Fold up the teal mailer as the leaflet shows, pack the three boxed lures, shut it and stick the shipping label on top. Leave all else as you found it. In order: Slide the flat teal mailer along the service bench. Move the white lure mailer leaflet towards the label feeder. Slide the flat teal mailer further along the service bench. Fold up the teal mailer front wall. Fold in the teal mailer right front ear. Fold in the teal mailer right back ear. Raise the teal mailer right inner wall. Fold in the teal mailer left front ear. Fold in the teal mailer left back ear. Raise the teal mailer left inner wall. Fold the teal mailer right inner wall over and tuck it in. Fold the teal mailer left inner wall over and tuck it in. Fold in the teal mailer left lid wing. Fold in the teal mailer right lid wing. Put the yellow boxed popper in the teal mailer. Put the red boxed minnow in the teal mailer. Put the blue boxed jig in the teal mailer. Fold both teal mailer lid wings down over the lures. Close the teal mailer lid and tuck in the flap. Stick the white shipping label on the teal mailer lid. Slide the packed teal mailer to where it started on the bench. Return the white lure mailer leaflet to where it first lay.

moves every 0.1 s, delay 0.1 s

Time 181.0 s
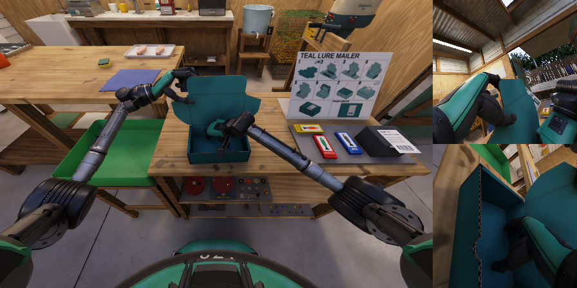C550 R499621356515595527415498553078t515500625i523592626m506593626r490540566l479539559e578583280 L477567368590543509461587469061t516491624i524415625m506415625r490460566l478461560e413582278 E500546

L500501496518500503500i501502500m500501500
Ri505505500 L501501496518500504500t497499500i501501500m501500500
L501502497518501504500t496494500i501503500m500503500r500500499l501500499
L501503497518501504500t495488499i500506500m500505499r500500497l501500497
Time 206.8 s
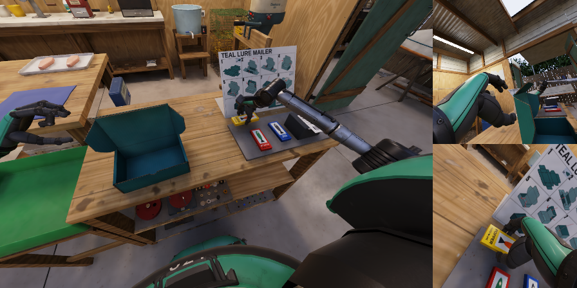C550 R531609380501600499469501595044t515522624i524580625m506581625r490542556l478542551e596568296 L394571324589536529479587455059t515490624i524416626m506416625r490460566l479461560e393580236 E482546

R462491461501499500500
R463491461
R463491460500499500500
R464491460e485509506
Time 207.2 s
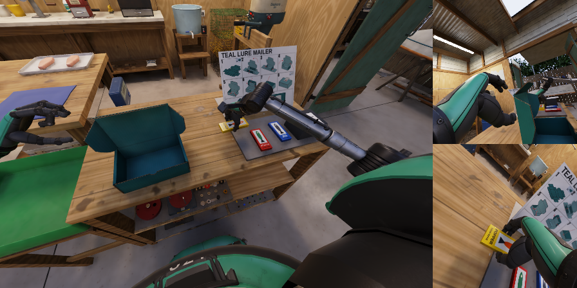C550 R513605362501600500468500595044t515521624i524580625m506581625r490543556l478542551e592572295 L394571324589536529479587455059t515490624i524416626m506416625r490460566l479461560e393580236 E482546

R463491461500499499500e481509508
R463491461
R462491461500499500500
R461492462
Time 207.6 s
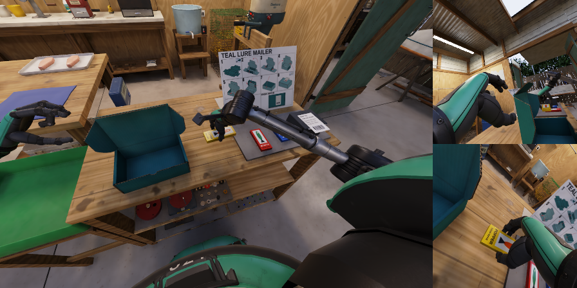C550 R500601348502600501467500594044t515521624i524580625m506580625r490543556l478542551e586576298 L394571324589536529479587455059t515490624i524416626m506416625r490460566l479461560e393580235 E482546

R460492464500499500500
R458493467
R455494470500499500500
R452495475499498500500e451505509
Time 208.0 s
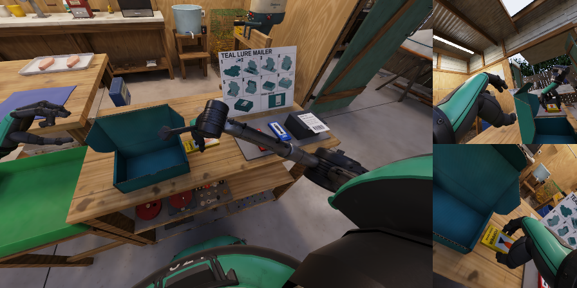C550 R481598331501600501466499594044t515521624i524580625m506580625r490543556l478542551e565583302 L394571324589536529479587455059t515490624i524416626m506416625r490460566l479461560e393580236 E482546

R450497481e451501508
R448500490499498501500e451499505
R447503497499498501500e452497502
R447506504499498500500t501525493m500488498r500501500e455493501
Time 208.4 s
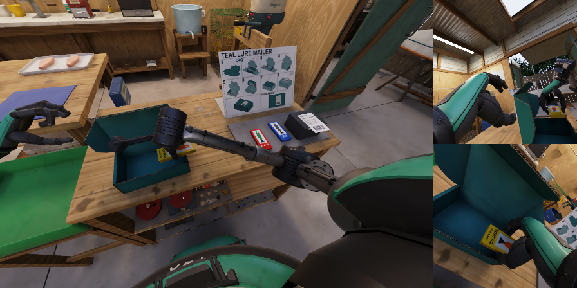C550 R462597324501600500464500593044t515521624i524580625m506580625r490543556l478542551e549582304 L394571324589536529479587455059t515490624i524416626m506416625r490460566l479461560e393580236 E482546

R451507508499498500500
R469505507
R489502503500499501500
hold
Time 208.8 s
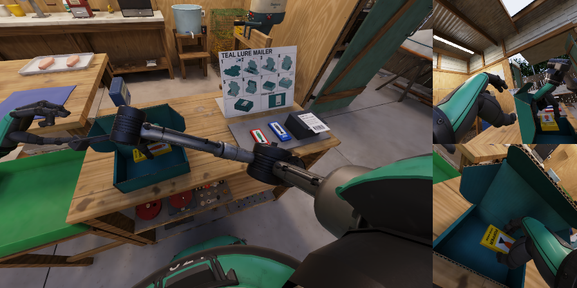C550 R443600326502600499462502592044t514522624i524580625m506581625r490543556l478542551e533579304 L394571324589536529480587455059t515490624i524416626m506416625r490460566l479461560e393580235 E482546

hold
hold
hold
R497516499
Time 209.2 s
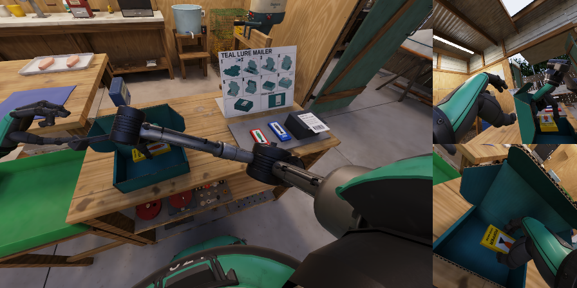C550 R443600326501600499461502592044t514522624i524580625m506581625r490543556l478542551e532579304 L394571324589536529479587455059t515490624i524416626m506416625r490460566l479461560e393580235 E482546

R495533499
R495541498
R495538497
R496529498
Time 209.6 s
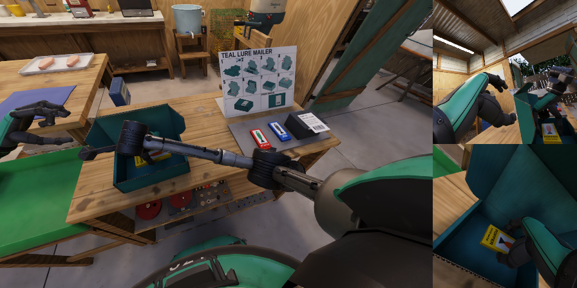C550 R441611326502600498461502592044t514522624i524580625m506581625r490543556l478542551e533583301 L394571324589536529479587455059t515490624i524416626m506416625r490460566l479461560e393580235 E482546

R499519499
R500510500
R501506500t502518496i499490499m500490498
R500503500t501506499i500497500m500497500
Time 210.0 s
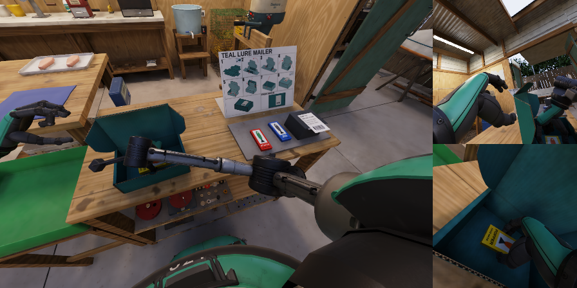C550 R440620325502600499461502592044t514522624i524580625m506581625r490543556l478542551e534585298 L394571324589536529479587455059t515490624i524416626m506416625r490460566l479461560e393580235 E482546

Rt500499500i500501500m500501500
Rt500499500i500501500m500502500
Rt500499500i500502500m500502500
Rt500499500i500503500m500503500
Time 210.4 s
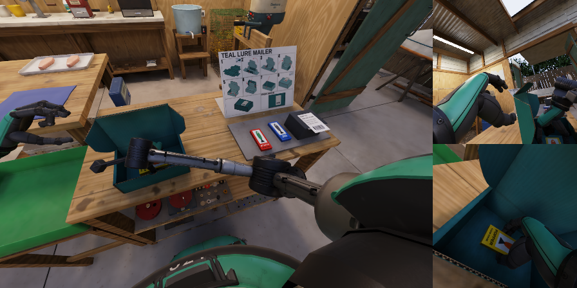C550 R440621325501600499461502592048t514519624i524581625m506582625r490543556l478542551e534586298 L394571324589536529479587455059t515490624i524416626m506416625r490460566l479461560e393580236 E482546

Rt500494500i500505500m500506500r500499501l500499501
Rt501488500i500507500m500510500r500500503l501497503
Rt501490500i499504500m500510500r500499504l500499504
Ri499500500m500508500r500499503l501498504
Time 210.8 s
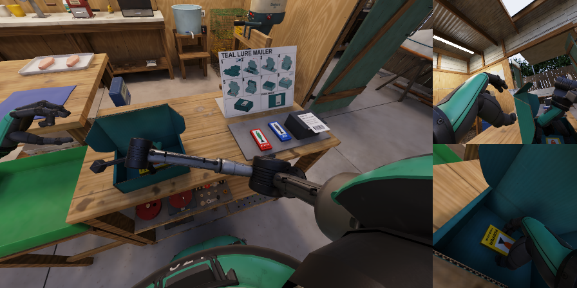C550 R440621325501600499461502592060t514513624i525587626m506588625r490543557l478541552e534586298 L394571324589536529479587455059t515490624i524416626m506416625r490460566l479461560e393580235 E482546

Rr500497504l501499505
Rr500498504
Ri500499500m500501500r500498503l500501503
Rm500499500r500500502l500500502
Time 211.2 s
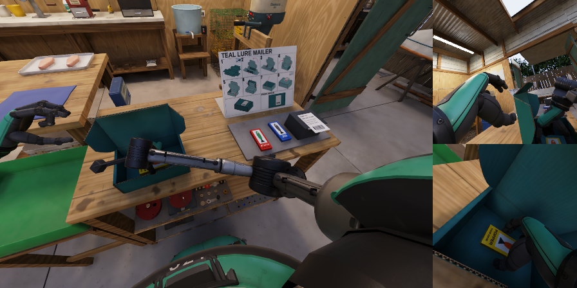C550 R440621325501600499461502592069t515507624i524587626m506595625r490540563l479539558e534586298 L394571324589536529479587455059t515490624i524416626m506416625r490460566l479461560e393580236 E482546

Rr500500502
R500499500m500498500
R500493500m500497500
R500484500m500497500e498494506
R500471500m500497500e496490509
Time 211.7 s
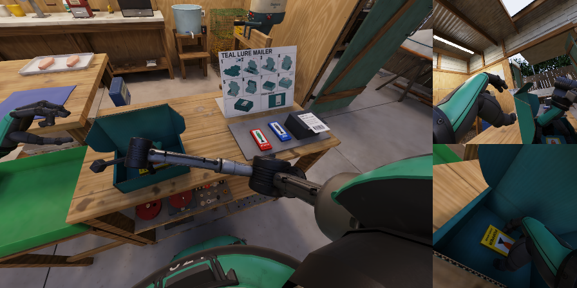C550 R440620325501600499461502592068t515507624i524587626m506593625r490540566l479539560e534585298 L394571324589536529479587455059t515490624i524416626m506416625r490460566l479461560e393580235 E482546

R503462500500499500500m500496500
R517461498501493500500m500496500
R534467497501486499500m500497500
R544473498501483499500
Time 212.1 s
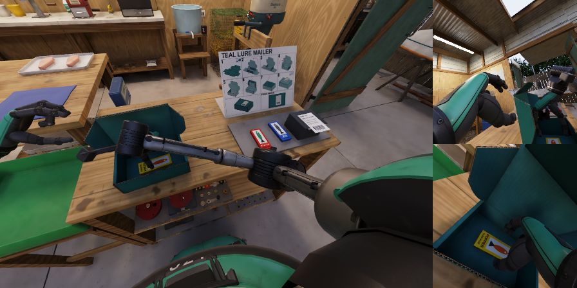C550 R443606325501600500458501591066t515507624i524587626m506588625r490540566l479539560e535582302 L394571324589536529480587455059t515490624i524416626m506416625r490460566l479461560e393580235 E482546

R547478500501482499500
R548483503500481499500
R548488505500481499500e558490501
R549493507500482499500e561487496
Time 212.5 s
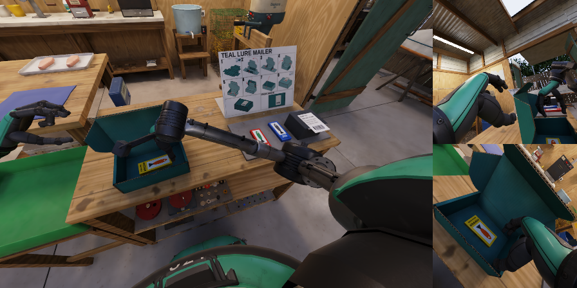C550 R461596325502600502436500577065t515507624i524587626m506587625r490540566l479539560e555580305 L394571324589536529479587455059t515490624i524416626m506416625r490460566l479461560e393580235 E482546

R550497509500482500500e561484491
R551501511499482500500
R552503513499482499500
R551505516499482499500
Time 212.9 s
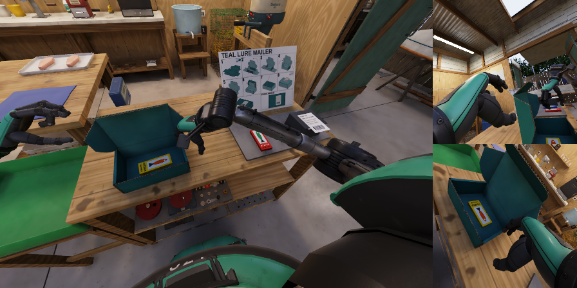C550 R485595330501600502416500555065t515507624i524587626m506587625r490540566l479539560e587571300 L394571324589536529479587455059t515490624i524416626m506416625r490460566l479461560e393580235 E482546

R550507517498482500500
R550509519498482500500
R549509520498483500500
R548508521498483500500
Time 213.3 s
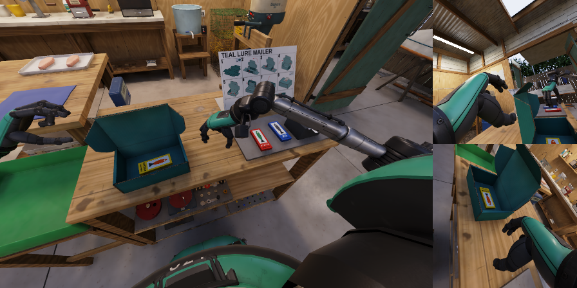C550 R503597336501600501406501534065t515507624i524587626m506587625r490540566l479539560e601563294 L394571324589536529480587455059t515490624i524416626m506416625r490460566l479461560e393580235 E482546

R548507521498482500500
R548506522499482500500
R547505523499482500500
R547505523499482500500
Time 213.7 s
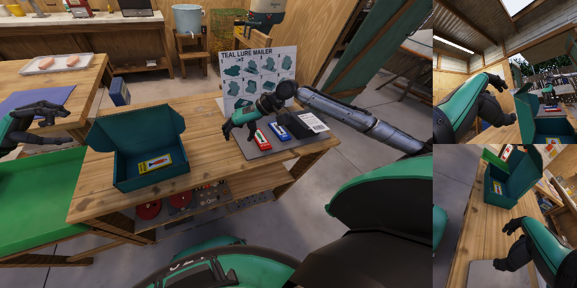C550 R523600345501600499400501509065t515507624i524587626m506587625r490540566l479539560e608555289 L394571324589536529479587455059t515490624i524416626m506416625r490460566l479461560e393580235 E482546

R546504524499481500500
R545504525500481500500
R541504524501483500500
R526503515500489499500
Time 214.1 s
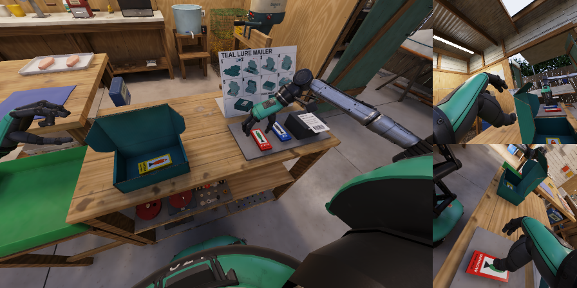C550 R543602355500600498402499483065t515507624i524587626m506587625r490540566l479539560e606557291 L394571324589536529479587455059t515490624i524416626m506416625r490460566l479461560e393580235 E482546

hold
hold
hold
hold
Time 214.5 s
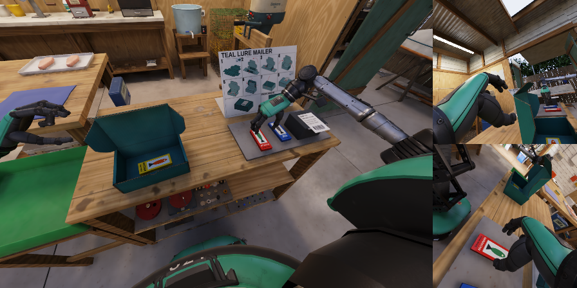C550 R549603359500600498404499473065t515507624i524587626m506587625r490540566l479539560e603558294 L394571324589536529479587455059t515490624i524416626m506416625r490460566l479461560e393580235 E482546

hold
R501518504
R502534506501501500500
R501536504
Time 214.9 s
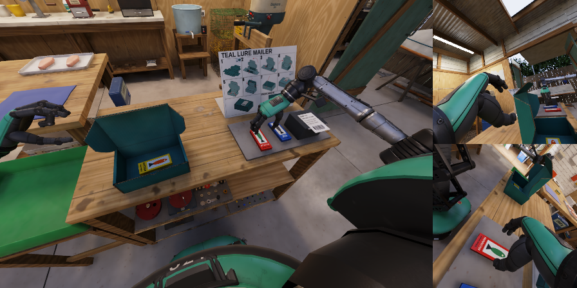C550 R549605359500600499404500473065t515507624i524587626m506587625r490540566l479539560e603559294 L394571324589536529479587455059t515490624i524416626m506416625r490460566l479461560e393580236 E482546

R501526501
R500517500
R500512500
R500507500
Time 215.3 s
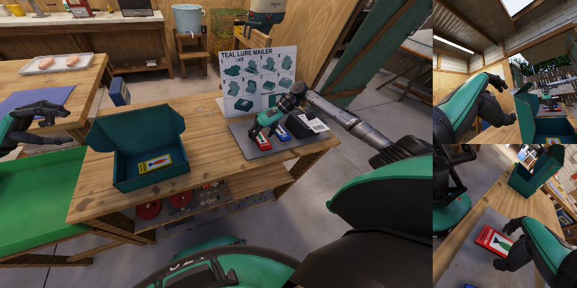C550 R550618360500600499403500474065t515507624i524587626m506587625r490540566l479539560e600563294 L394571324589536529479587455059t515490624i524416626m506416625r490460566l479461560e393580235 E482546

R500502500
hold
Rt500503500i500498500m500497500
Rt500509500i500492500m500492500
Rt500513500i500488500m500488500
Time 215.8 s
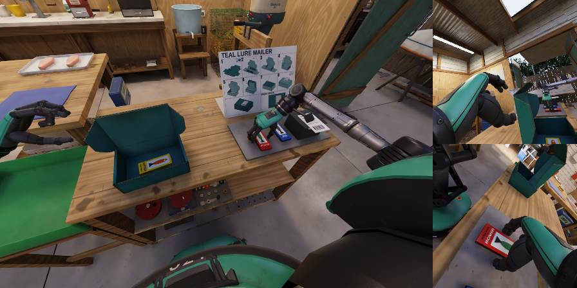C550 R550619360500600499403500474063t515507624i524586625m506586625r490540566l479539560e600563294 L394571324589536529479587455059t515490624i524416626m506416625r490460566l479461560e393580236 E482546

Rt500512500i500488500m500488500
Rt500511500i500489500m500494500
Rt500498500i500498500m500501500
Rt501508499i499496499m500496499r500501499l500500499
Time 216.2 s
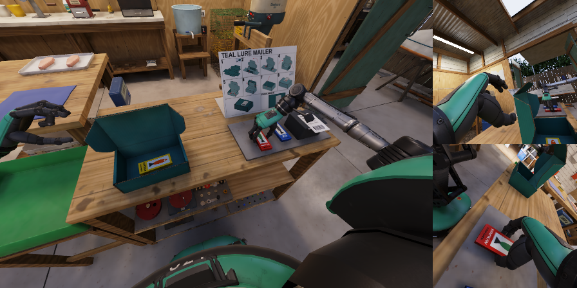C550 R550618360500600499403500474047t515514625i524576626m506577626r490540566l479539560e600563294 L394571324589536529479587455059t515490624i524416626m506416625r490460566l479461560e393580236 E482546

Rt501519497i499491498m500491498r500500498l501500497
Rt502527494i499487497m499487496r500500497
Rr500500497l501501497
Rt502527494i499487498m499487497r500500497
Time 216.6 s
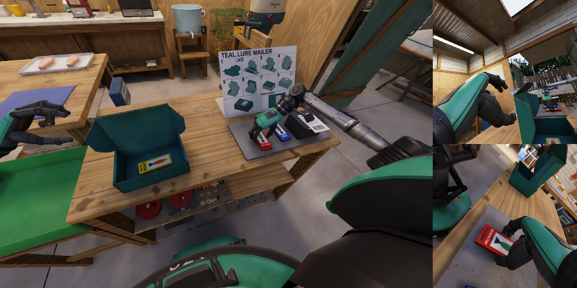C550 R550618361500600499403500474044t515516624i524575625m506575625r490540562l479539556e600563294 L394571324589536529479587455059t515490624i524416626m506416625r490460566l479461560e393580236 E482546

Rm500487497r500500497l500500498
Rr500500497l500500498
R500500499
R500496499r500501497l500501498
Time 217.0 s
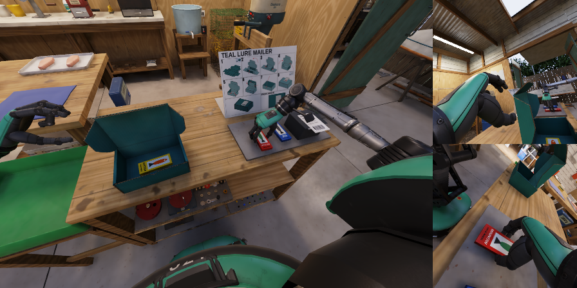C550 R550618360500600499403500474044t514516624i524574625m506575625r490540559l479540554e600563294 L394571324589536529479587455059t515490624i524416626m506416625r490460566l479461560e393580235 E482546

R500490500
R500478501
R497470499500502500500i498487497r499501499l500501499
R481473489500508500500e512487494
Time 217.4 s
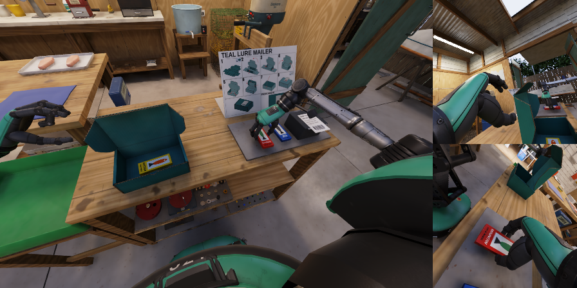C550 R550612360500600499403500474044t514516624i524575626m506575625r490541557l479540552e601562294 L394571324589536529479587455059t515490624i524416626m506416625r490460566l479461560e393580235 E482546

R463481479500515501500
R454486473499519501500t503527494r500502499l500501499
R452487473499520501500
R452488474500520501500
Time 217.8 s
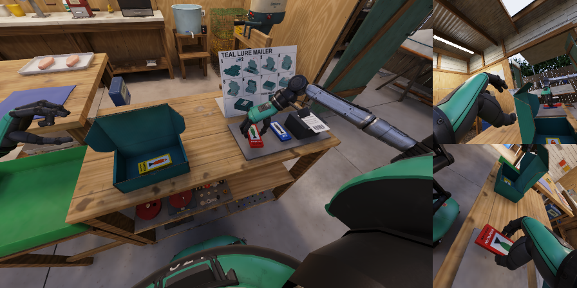C550 R535604352500600499400500496044t515516624i523574625m506575625r490542556l478542551e606557290 L394571324589536529479587455059t515490624i524416626m506416625r490460566l479461560e393580235 E482546

R451489474500520501500
R451490475500520501500
R450490476500519501500
R449491477501519500500
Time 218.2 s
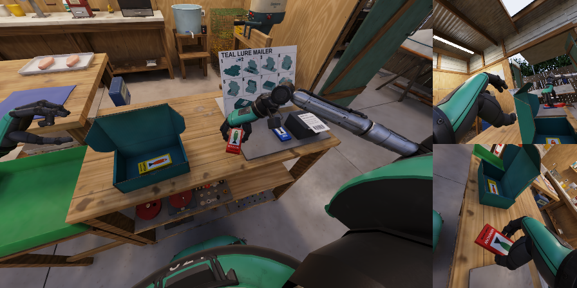C550 R515600342500600499403500524044t515516624i523574625m506575625r490543556l478542551e607557289 L394571324589536529479587455059t515490624i524416626m506416625r490460566l479461560e393580235 E482546

R448492478501520500500
R447493480501520500500
R446494482500520500500
R445496484500520500500
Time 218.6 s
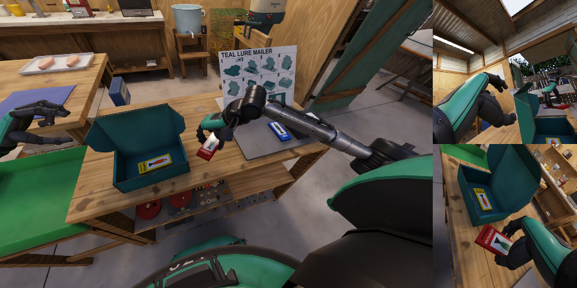C550 R490597332501600500416501554044t515516624i523574625m506575625r490543556l478542551e589571299 L394571324589536529479587455059t515490624i524416626m506416625r490460566l479461560e393580235 E482546

R445497485501520500500
R445498488501520500500
R445500491501520500500
R446503494500520500500
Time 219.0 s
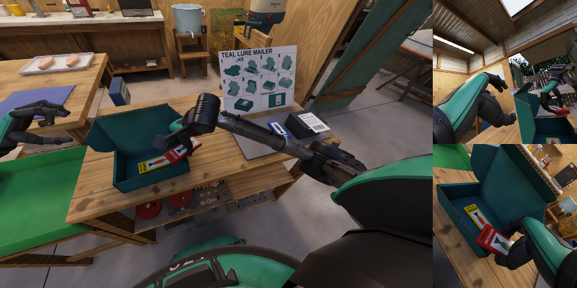C550 R470596327501600500432500573044t515516624i523574625m506575625r490543556l478542551e569578304 L394571324589536529479587455059t515490624i524416626m506416625r490460566l479461560e393580235 E482546

R447505497500519500500t501527494
R448507500499519500500
R453507502499518500500e444493496
R471506502500512500500
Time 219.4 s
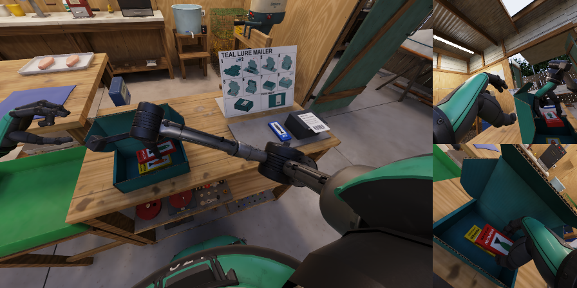C550 R445599326501600499458502591044t514516624i523574625m506575625r490543556l478542551e536580304 L394571324589536529479587455059t515490624i524416626m506416625r490460566l479461560e393580235 E482546

hold
R501501501500501500500
hold
hold
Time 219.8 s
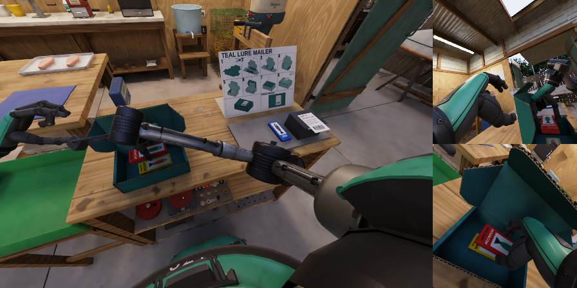C550 R442599326501600499462501592044t514516624i523574625m506575625r490543556l478542551e532579304 L394571324589536529479587455059t515490624i524416626m506416625r490460566l479461560e393580235 E482546

R500514500
R500527500
R501533500
R501530500
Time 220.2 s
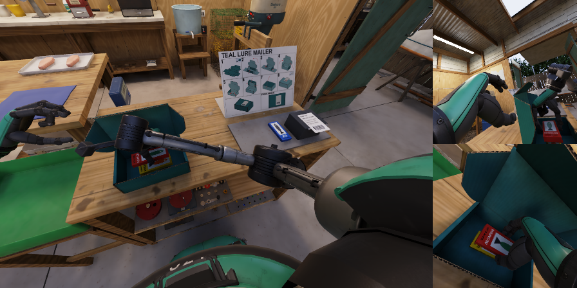C550 R443607326502600499462501592044t514516624i523574625m506575625r490543556l478542551e534581303 L394571324589536529479587455059t515490624i524416626m506416625r490460566l479461560e393580235 E482546

R501524500
R500517500
R500511499
R500507499t502521496i500491498m500490497
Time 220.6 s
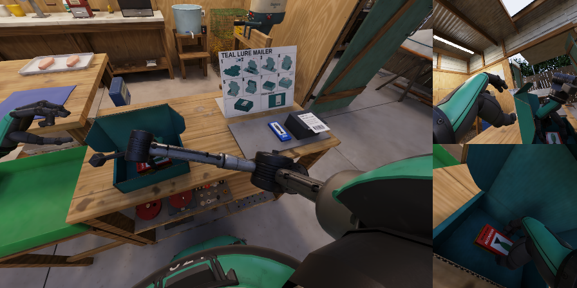C550 R443616326502600499462501592044t514516624i523574625m506575625r490543556l478542551e535584300 L394571324589536529479587455059t515490624i524416626m506416625r490460566l479461560e393580235 E482546

Rt500507499i500497499m500496499
R500500500t500499500i500501500m500501500
Rt500499500i499501500m500501500
Rt500499500i500502500m500502500
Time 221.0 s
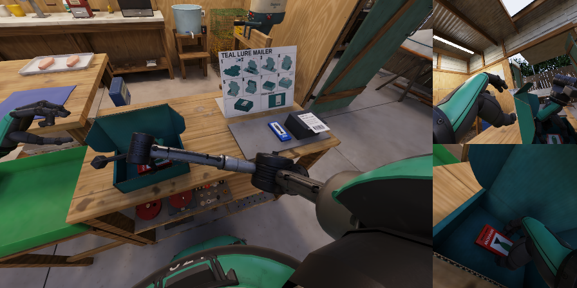C550 R443617326501600499462501592047t514513624i524576625m507576625r490543556l478542551e536585300 L394571324589536529479587455059t515490624i524416626m506416625r490460566l479461560e393580235 E482546

Rt500499500i500502500m500502500
Rt500496500i500506500m500506500r500499501l500499501
Rt501492500i500509500m500512500r500499502l501498504
Rt501495500m500508500r500498506l500499503
Ri500504500r500499504l501498505
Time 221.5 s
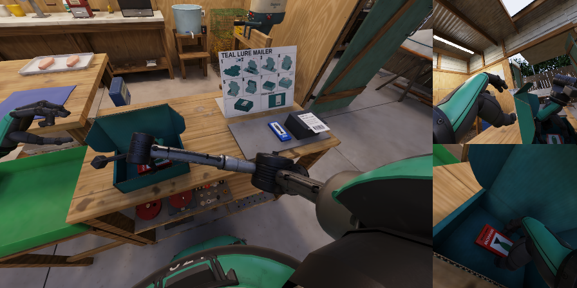C550 R443617326501600499462501592059t514509624i524582625m507583625r490542557l478541552e536584300 L394571324589536529479587455059t515490624i524416626m506416625r490460566l479461560e393580235 E482546

hold
Rr500498503l500500503
Rr500498503l500500502
Rr500499503
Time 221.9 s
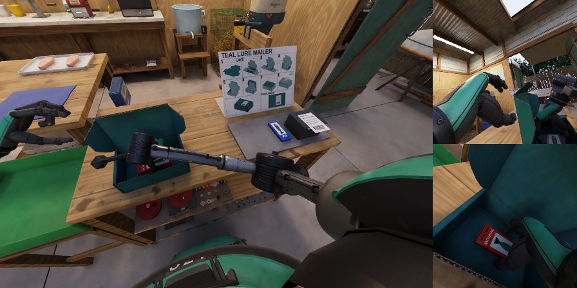C550 R443617326501600499462501592065t515507624i524586625m507587625r490540562l478539557e536584300 L394571324589536529479587455059t515490624i524416626m506416625r490460566l479461560e393580235 E482546

Rl501500501
R500499500r500501501l501500501
R500493500r500501501
R500485500r500501501
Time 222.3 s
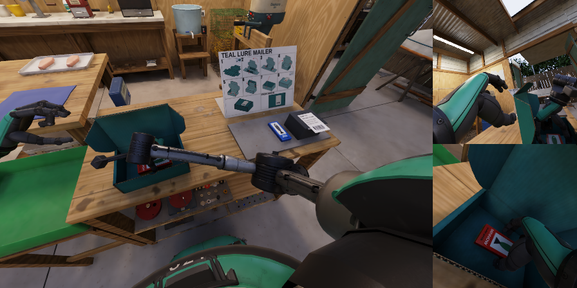C550 R443617326502600499462501592065t515507624i524586625m507587625r490540565l479539559e536584300 L394571324589536529479587455059t515490624i524416626m506416625r490460566l479461560e393580235 E482546

R500476500e496491507
R503470500500499500500t500503500i500498500m500498500
R521470498500494500500t500505500
R540474497500488500500t500502500
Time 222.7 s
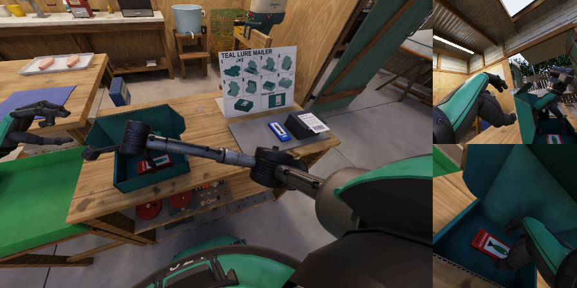C550 R446605326501600499458501591061t515509624i524585625m507586625r490540566l479539559e538582303 L394571324589536529480587455059t515490624i524416626m506416625r490460566l479461560e393580236 E482546

R553478499501484500500m500499500
R556481501501483500500
R556485503501482500500e565490501
R556489506500482500500e568485496
